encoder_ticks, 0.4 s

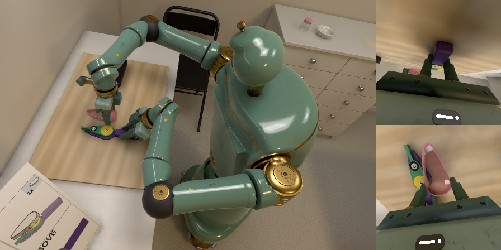R joints 115 32 -93 94 -118 112 40, 552 -144 61, -1 0 -100, -26 -97 1, 57. L joints 102 4 -93 111 80 -111 129, 506 -83 28, 65 -16 -74, 25 97 0, 27. Torso joints 195. Base. Camera 499 438 791, -24 -56 -79, -97 20 16
3355,2412,992,3113,701,3328,2498,57,3206,2095,995,3312,2954,787,3513,27,195,0,0,2048

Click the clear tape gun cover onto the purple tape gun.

3344,2332,995,3045,699,3320,2513,47,3206,2094,995,3311,2955,786,3513,0,195,0,0,2048
